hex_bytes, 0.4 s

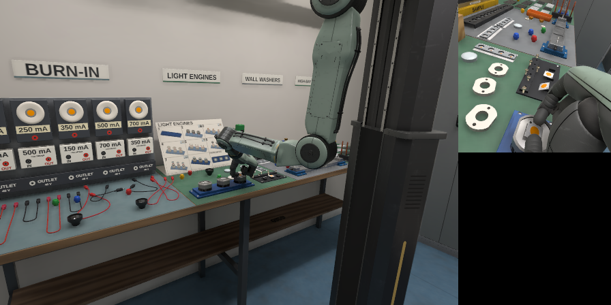R 57 389 1117, -17 93 33, 88 -1 48, 6, tips 22 38 128, 24 74 131, 8 54 79, -13 50 70. Base. Camera 1233, 0 24 97, 100 -2 0

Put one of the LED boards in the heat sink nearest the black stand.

7DE7EA813800800800FFF800800800800800800800800800800800800800800800
